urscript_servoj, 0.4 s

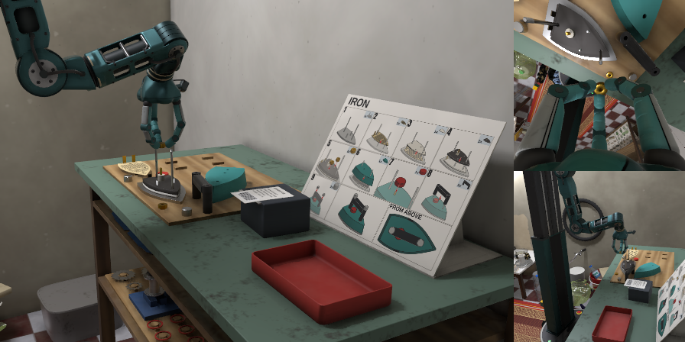R joints -9 3 107 43 -108 100, 371 119 157, -1 1 -100, 24 -97 -1, 15, tips 0 -14 152, 16 9 152, -13 8 152. Torso joints 832. Base. Camera 238 -1181 440, 26 93 -26, 96 -27 1
servoj([-0.1590, 0.0594, 1.8599, 0.7471, -1.8910, 1.7427])
rq_move(228)
set_thumb([0.000, -0.014, 0.152])
set_index([0.016, 0.009, 0.152])
set_middle([-0.013, 0.008, 0.152])
set_torso([0.832])
set_base([0.000, 0.000, 0.0000])

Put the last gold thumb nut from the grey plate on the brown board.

servoj([0.0052, -0.0172, 1.8547, 0.7123, -1.7373, 1.7954])
rq_move(254)
set_thumb([0.000, 0.001, 0.143])
set_index([-0.007, -0.003, 0.138])
set_middle([0.009, -0.001, 0.139])
set_base([0.000, 0.000, -0.0002])
